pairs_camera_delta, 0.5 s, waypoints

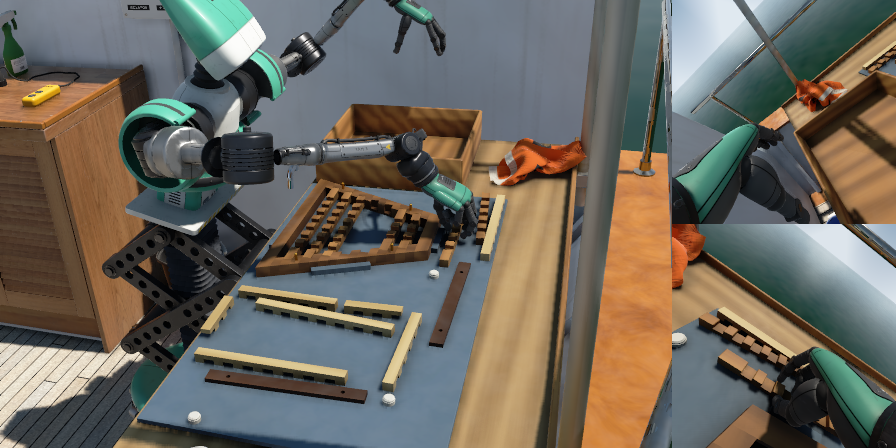R 254 5 1623, 9 82 56, 96 8 -28, 3, tips 16 33 123, 22 68 125, 6 34 76, -12 69 121, -19 33 63. L 219 -464 2027, 5 88 48, -95 -11 30, 96, tips 15 12 123, 21 -106 124, 4 -106 125, -12 -107 122, -28 -104 102. Base. Camera 1677, -6 -88 -48

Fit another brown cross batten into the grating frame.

R: position x=-1 y=+2 z=+1 rotation rx=+0.0 ry=-0.1 rz=+0.1 grip=-1 thumb thumb_x=-2 thumb_y=-4 thumb_z=+2 index index_x=-1 index_y=-11 index_z=+0 middle middle_x=+0 middle_y=+0 middle_z=+1 ring ring_x=+0 ring_y=-8 ring_z=+0 little little_x=+0 little_y=+0 little_z=+0 | L: position x=+0 y=+0 z=+0 | base forward=+0 left=+0 turn_left=+0.0
